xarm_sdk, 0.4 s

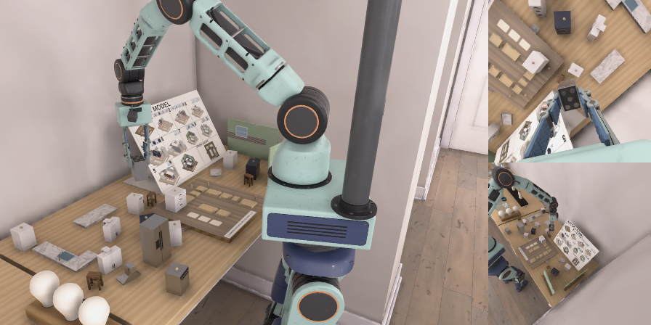R 532 -229 162, 1 0 -100, 80 60 1, 39. Base. Camera 42 830 662, 13 -90 -41, -99 -15 1
arm.set_servo_cartesian([532.0, -228.6, 162.2, 179.6, 0.5, 127.0])
arm.set_gripper_position(242)
base.move(0.0, 0.0, 0.0)

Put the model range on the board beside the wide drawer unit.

arm.set_servo_cartesian([457.3, -224.6, 183.4, 180.1, -0.3, 92.5])
arm.set_gripper_position(207)
base.move(0.1, 0.0, 0.0)
